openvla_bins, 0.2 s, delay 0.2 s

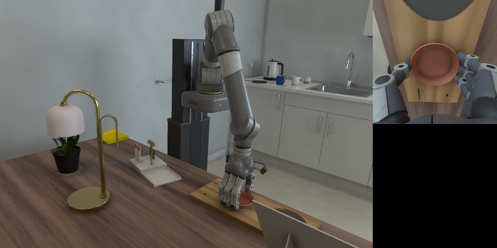R 199 275 1085, -2 96 29, -69 20 -70, 110, tips 0 -68 176, 30 58 178, 0 65 177, -30 59 178. Base. Camera 616, 3 -96 -29

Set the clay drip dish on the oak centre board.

128 128 128 128 128 128 196 128 125 128 128 131 128 128 130 128 128 131 128 128 128 128
